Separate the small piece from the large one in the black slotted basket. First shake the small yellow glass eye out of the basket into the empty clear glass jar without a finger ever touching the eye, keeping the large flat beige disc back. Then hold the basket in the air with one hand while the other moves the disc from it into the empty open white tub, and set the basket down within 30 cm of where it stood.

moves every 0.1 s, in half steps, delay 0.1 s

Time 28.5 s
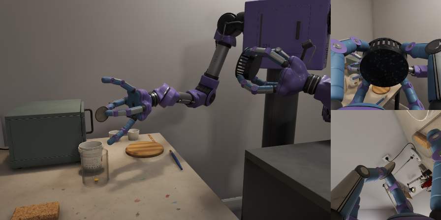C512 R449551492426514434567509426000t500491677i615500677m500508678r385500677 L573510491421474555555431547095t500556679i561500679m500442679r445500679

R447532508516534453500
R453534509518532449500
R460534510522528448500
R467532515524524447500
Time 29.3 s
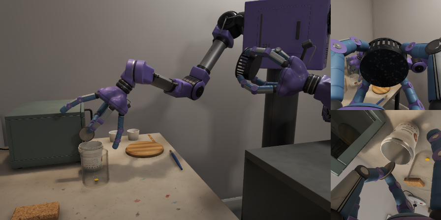C512 R432567499440577478533499406000t500491677i615500677m500508678r385500677 L573510491421474555555431547095t500556679i561500679m500442679r445500679

R499500503502502495500
hold
hold
R498520501503500501500
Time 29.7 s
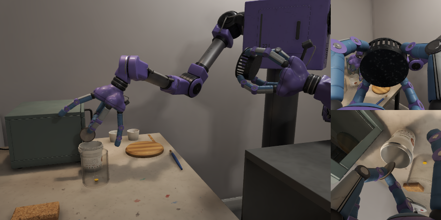C512 R432567500446582482531500405000t500491677i615500677m500508678r385500677 L573510491421474556555431547095t500556679i561500679m500442679r445500679

R498540501
R500548500501500502500
R501542502
R501534502
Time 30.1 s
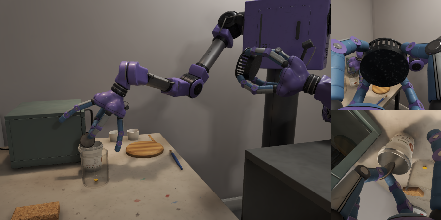C512 R431574500445582483531501405000t500491677i615500677m500508678r385500677 L573510491421474556555431547095t500556679i561500679m500442679r445500679

R498526501
R500516500
R500510500
Lm501517496r515499496
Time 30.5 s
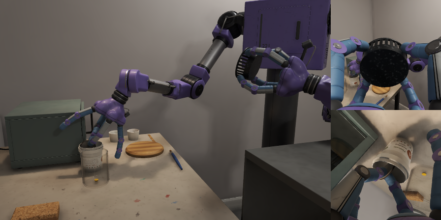C512 R432580501445582483531501405000t500491677i615500677m500508678r385500677 L573510491421474556555431547095t500556679i561500679m500442679r445500679

R500500500
hold
hold
Rt500506497m500490495
Rt500502499m500497498
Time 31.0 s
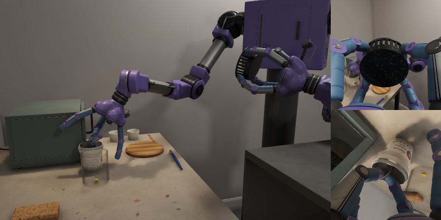C512 R432580501445582483531501405000t500491677i615500677m500508678r385500677 L573510491421474556555431547095t500556679i561500679m500441679r446499679

Rt500499500m500501500
Rt500497500m500503500
Rt500495500m500504500
hold
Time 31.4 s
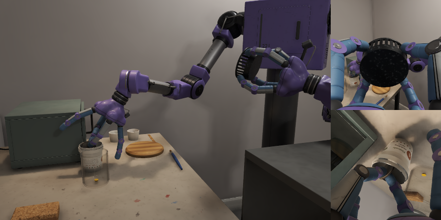C512 R432580501445582483531501405003t500488678i615500677m500511678r385500677 L573510491421474556555431547095t500556679i561500679m500441679r446499679

Rt500498500i511500494m500504500r488500495
Rt500499500i519500490r480500489
Rt500499501i523500486
Ri516500489m500502501r484500489
